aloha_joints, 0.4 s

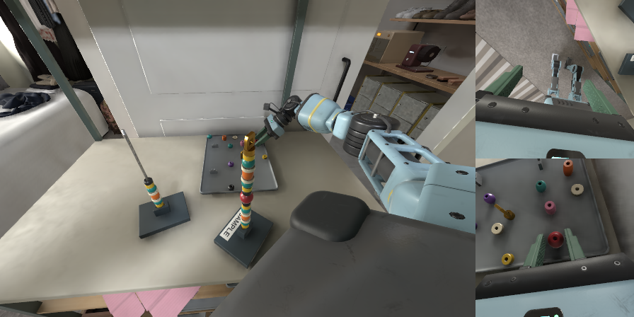R joints 98 65 -77 47 -50 70 -83, 591 -555 26, 42 53 -73, 79 -61 1, 35. L joints 154 48 -85 128 129 -99 84, 318 181 287, 0 0 -100, 0 -100 0, 110. Torso joints 391. Base. Head -43 40. Camera 182 -58 463, 56 -52 -65, -68 -73 0
[2.689, 0.829, -1.484, 2.227, 2.250, -1.728, 1.472, 1.00, 1.708, 1.136, -1.340, 0.828, -0.868, 1.213, -1.443, 0.32, 0.391, 0.000, 0.000, 0.000, -0.747, 0.704]

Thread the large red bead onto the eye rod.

[2.689, 0.830, -1.484, 2.227, 2.251, -1.728, 1.472, 1.00, 1.715, 1.140, -1.340, 0.834, -0.872, 1.217, -1.435, 0.20, 0.391, 0.000, 0.000, 0.000, -0.744, 0.704]
